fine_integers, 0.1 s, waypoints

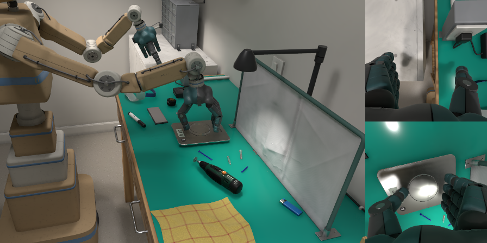R 724 -422 56, 16 -4 -99, 95 -25 17, 94, tips 0 -62 180, 43 57 184, 14 57 184, -14 57 184, -43 57 184. L 672 243 121, 42 0 -91, 0 -100 0, 156, tips 0 97 180, 43 -93 183, 14 -93 183, -14 -93 183, -43 -93 183. Camera 295 -1470 727, 27 82 -51, 96 -29 5
72390,-42166,5582,23796,18329,1581,9354,0,-6219,18036,4273,5715,18397,1424,5715,18397,-1424,5715,18397,-4273,5715,18397,67246,24289,12128,-30645,-7,-6760,15640,0,9661,18023,4273,-9338,18343,1424,-9338,18343,-1424,-9338,18343,-4273,-9338,18343

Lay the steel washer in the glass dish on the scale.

73339,-42468,5982,23584,18163,1836,9821,0,-6478,18029,4273,5974,18389,1424,5974,18389,-1424,5974,18389,-4273,5974,18389,67209,24291,12040,-30603,7,-6739,15640,0,9662,18022,4273,-9339,18343,1424,-9339,18343,-1424,-9339,18343,-4273,-9339,18343
